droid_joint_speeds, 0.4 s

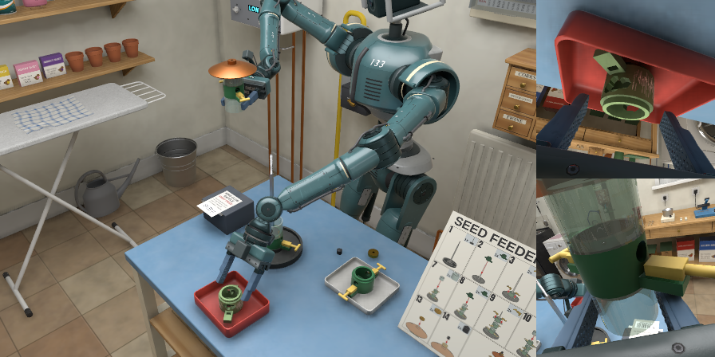R joints 128 27 -132 114 -8 -33 -46, 558 10 1236, 75 63 -18, 64 -77 0, 57. L joints 85 34 -118 47 -109 37 -120, 710 425 951, 58 29 -76, -43 90 2, 78. Torso joints 485. Base. Camera 911 1218 1788, -29 -79 -54, -93 36 -2

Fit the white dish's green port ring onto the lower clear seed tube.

[0.00, 0.00, 0.00, 0.00, 0.00, 0.00, 0.00, 0.56, 0.43, 0.78, -0.17, 1.39, -0.63, 0.28, 0.60, 0.27, 0.000, 0.000, 0.000, 0.000]
